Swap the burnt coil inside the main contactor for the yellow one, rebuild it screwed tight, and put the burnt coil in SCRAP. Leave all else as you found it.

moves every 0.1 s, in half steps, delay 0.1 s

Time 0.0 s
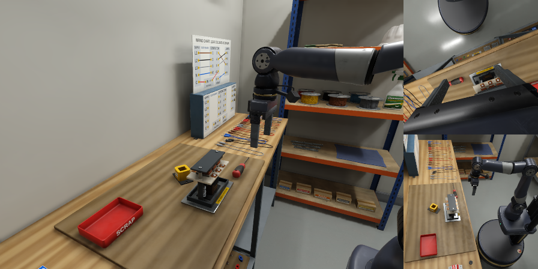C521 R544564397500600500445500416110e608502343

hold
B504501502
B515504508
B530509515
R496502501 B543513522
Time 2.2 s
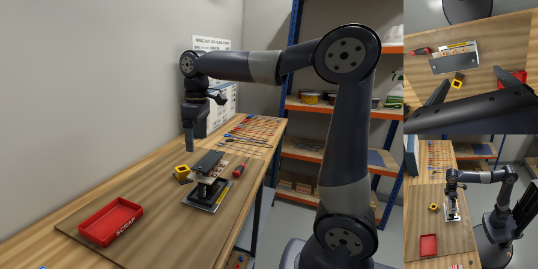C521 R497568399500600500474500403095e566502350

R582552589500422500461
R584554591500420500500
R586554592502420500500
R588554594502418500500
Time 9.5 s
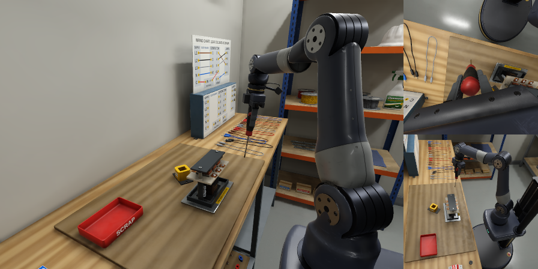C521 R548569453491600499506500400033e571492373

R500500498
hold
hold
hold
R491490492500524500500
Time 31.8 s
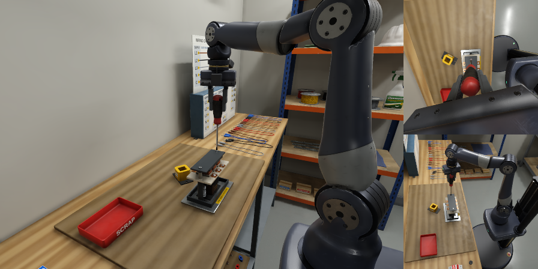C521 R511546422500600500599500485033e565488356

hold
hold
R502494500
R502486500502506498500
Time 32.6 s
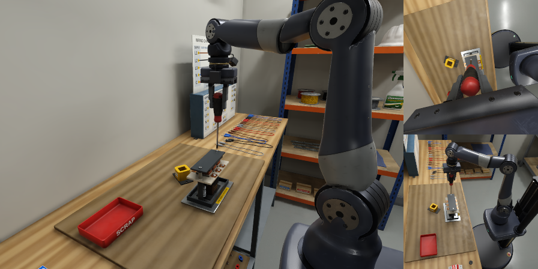C521 R512544422500600500588500452033e565488356

R503498496500616500500
R502500498500616500500
R502500498500614500500
R501498496500614502500
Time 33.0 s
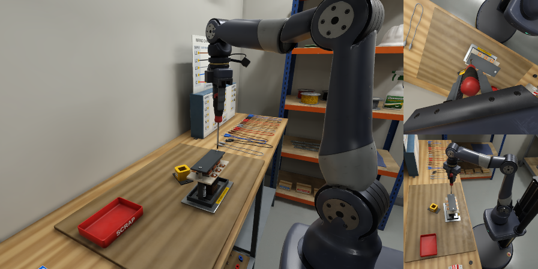C521 R512544421500600501508501400033e566488356

R501498496500614502500
R500498498500616500500
R500500498500616500500
R498500498500616500500
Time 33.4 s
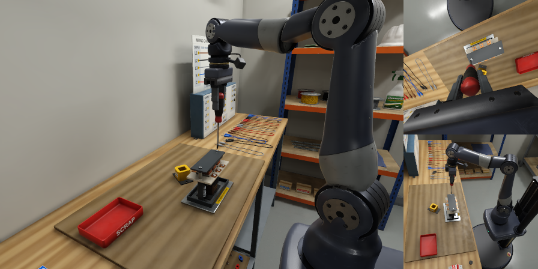C521 R512544421500600501438501422033e566487355

R498498498500616500500
R498498500500616500500
R498500500500616502500
R500500500500614502500
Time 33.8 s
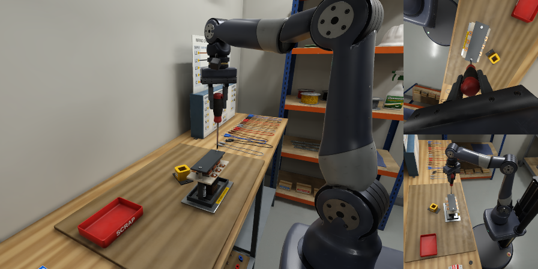C521 R511544421500600500400500508033e565488356

R500498500500616500500
R498498500500616500500
R498500502500614500500
R500500502500614500500
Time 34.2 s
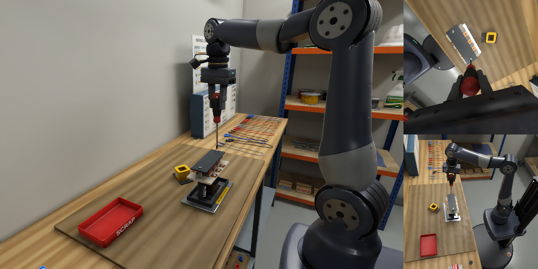C521 R511544421500600500434500575033e565488356

R502498502500616500500
R502500502500608500500
R502510500500568500500
R500516500500514500500
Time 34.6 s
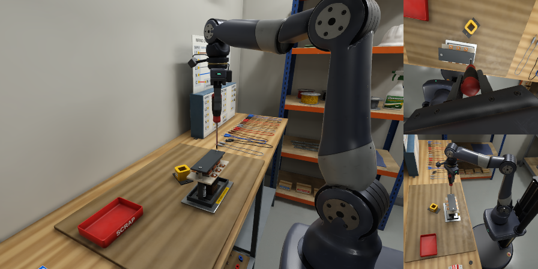C521 R511545421500600499508501600033e565488357

R500512498500456500500
R500504498500410500500
R502504498500388500500
R502504498500384500500
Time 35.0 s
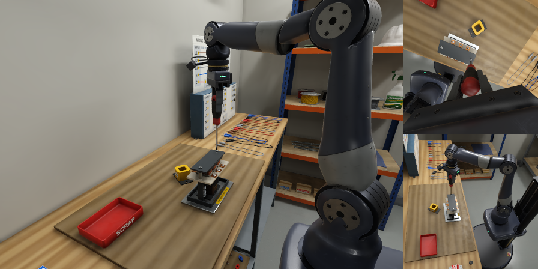C521 R511546421500600500468500595033e565488356

R502504498500382500500
R502504498500382500500
R502504498500382500500
R504504499500384500500
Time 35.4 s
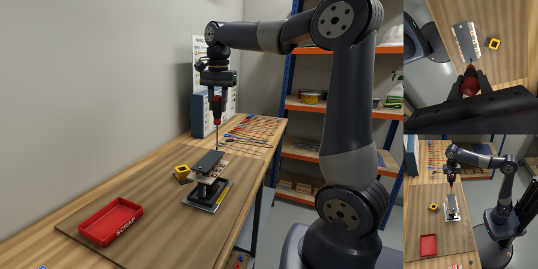C521 R511546421500600500403500526033e566488356

R504504501500382498500
R504504501500382498500
R504504501498384498500
R504504503500382498500
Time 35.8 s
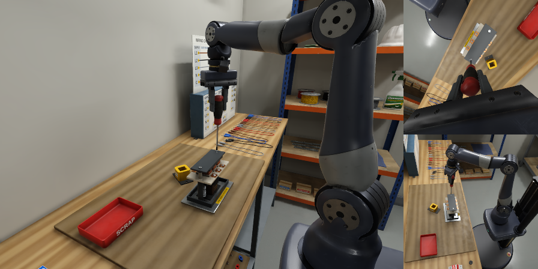C521 R512546421500600501418500443033e566487355

R504504503500382498500
R504504503500384498500
R504504503500384498500
R502504502500380498500
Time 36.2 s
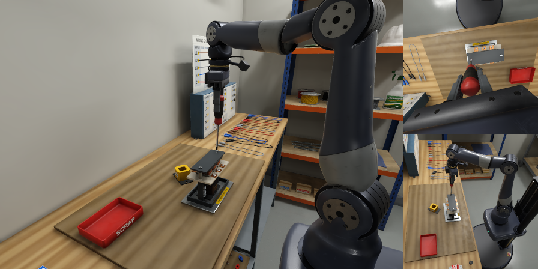C521 R512546421499600500492500400033e566487355

R502504502500384498500
R502504502500382498500
R502504502500382498500
R502504502500382498500
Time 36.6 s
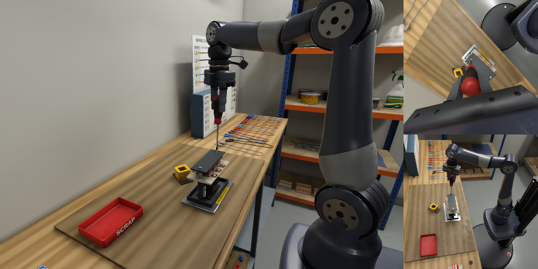C521 R512546421499600500563500422033e566488356

R500504502500382500500
R500504502500392500500
R500504502502430500500
hold
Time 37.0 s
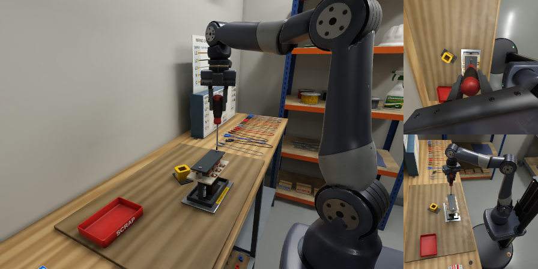C521 R511546422499600499600501494033e565488356

R502504502500494500500
hold
hold
R502494500502500498500
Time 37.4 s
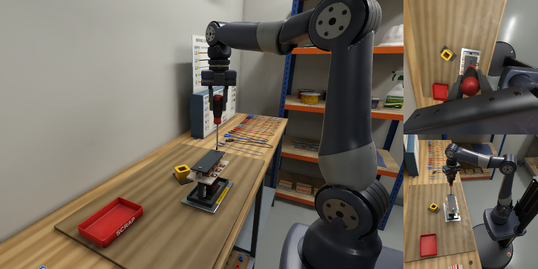C521 R511546422499600499600501496033e565488357

R502486500502508498500
R502486500502548500500
R502494500500592500500
R504498499500612500500
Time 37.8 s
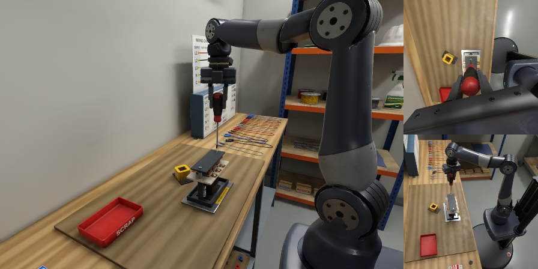C521 R511544422499600500596501472033e565488356

R504500499500616500500
R503498496500616500500
R502498498500614500500
R500498498500614500500
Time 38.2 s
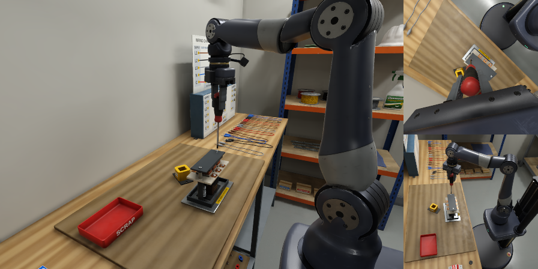C521 R512544421500600501529501404033e566488356

R501500496500612502500
R501500496500614502500
R500498498500618500500
R500498498500616500500
